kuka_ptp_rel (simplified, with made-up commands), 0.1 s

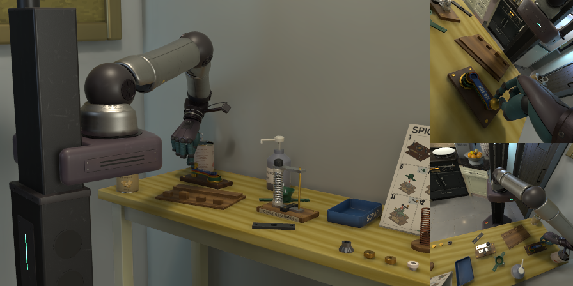R joints -19 78 39 49 149 -99 17, 487 289 827, -2 0 -100, -85 -52 1, 0, tips 14 52 115, 27 54 125, 7 44 65, -10 41 58, -21 41 53. Torso joints 702. Base. Camera -663 -1308 1281, 60 77 -19, 79 -62 0

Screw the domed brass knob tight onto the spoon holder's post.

GRIP(25.4)
SET_thumb({thumb_x 1.0, thumb_y -2.8, thumb_z 0.1})
SET_index({index_x -1.2, index_y 2.5, index_z -1.4})
SET_ring({ring_x 0.1, ring_y 0.7, ring_z 1.9})
